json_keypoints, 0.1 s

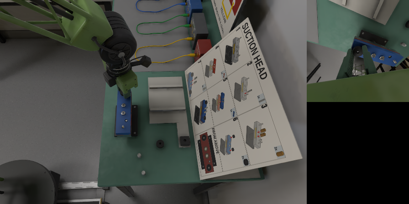R 749 89 92, 0 0 -100, 33 -94 0, 25. Base. Camera 726 -272 674, 16 45 -88, 95 -30 2
{"arm": {"points": [749.2, 88.9, 212.4, 741.8, 110.1, 92.4, 756.5, 68.0, 92.3]}, "base": [0.0, 0.0, 0.000]}

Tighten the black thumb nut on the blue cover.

{"arm": {"points": [749.1, 89.1, 212.5, 739.9, 115.0, 92.5, 758.1, 63.4, 92.5]}, "base": [-0.1, 0.0, 0.000]}
